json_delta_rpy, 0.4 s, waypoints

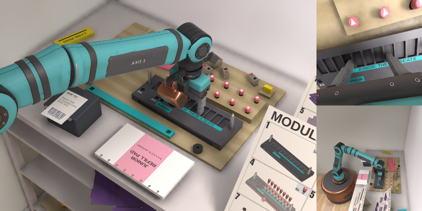R 782 -264 861, 0 0 -100, -11 -99 0, 78. Camera -61 -721 1820, 59 39 -71, 55 -84 -1

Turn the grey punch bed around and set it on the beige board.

{"arm": {"position": {"x": 0.2, "y": 0.2, "z": 13.1}, "rotation": {"roll": 0.1, "pitch": 0.1, "yaw": 0.5}, "grip": 0.60}}
